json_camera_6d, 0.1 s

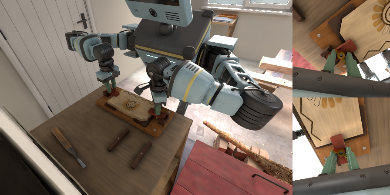R -188 -46 771, 2 76 65, -63 51 -59, 25. L 49 56 643, 2 77 64, -14 -63 76, 25. Base. Camera 532, -2 -77 -64
{"right": {"position": [-0.188, -0.046, 0.771], "rotation": [0.780, 0.395, -0.485, -0.625, 0.513, -0.588], "gripper": 0.025}, "left": {"position": [0.049, 0.056, 0.643], "rotation": [-0.990, 0.102, -0.093, -0.137, -0.635, 0.760], "gripper": 0.025}, "base": [0.000, 0.000, 0.000]}

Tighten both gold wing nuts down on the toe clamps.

{"right": {"position": [-0.187, -0.046, 0.771], "rotation": [0.563, 0.526, -0.637, -0.826, 0.376, -0.420], "gripper": 0.022}, "left": {"position": [0.049, 0.056, 0.643], "rotation": [-0.987, -0.088, 0.134, 0.159, -0.637, 0.755], "gripper": 0.022}, "base": [0.000, 0.000, 0.000]}
